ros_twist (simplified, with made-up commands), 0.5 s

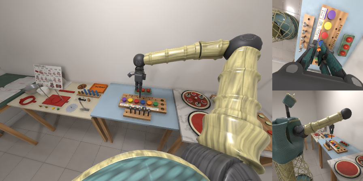R 643 -289 264, 0 1 -100, 82 -57 -1, 13. Base. Head -24 41. Camera 127 -35 740, 69 -31 -66, -41 -91 0

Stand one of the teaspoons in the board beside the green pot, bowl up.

twist: {linear: {x: 0.011, y: -0.208, z: -0.102}, angular: {x: 0.00, y: 0.00, z: 0.00}}
gripper: {position: 0.007}
cmd_vel: {linear: {x: 0.000, y: 0.000}, angular: {z: 0.000}}
head: {pan: 0.00, tilt: 0.00}
